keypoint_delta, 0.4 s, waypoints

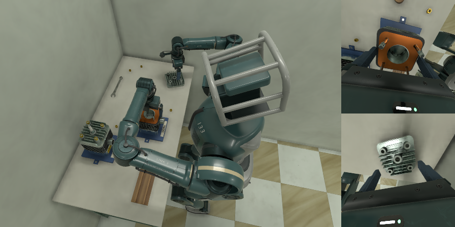R 45 934 918, 1 100 -1, -21 1 98, 102. L -99 864 564, 0 100 0, 98 0 -21, 110. Base. Camera 1016, 1 84 54, 100 -1 0

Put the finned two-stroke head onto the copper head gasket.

R476506495 L500490498498501500498499500 B500500500
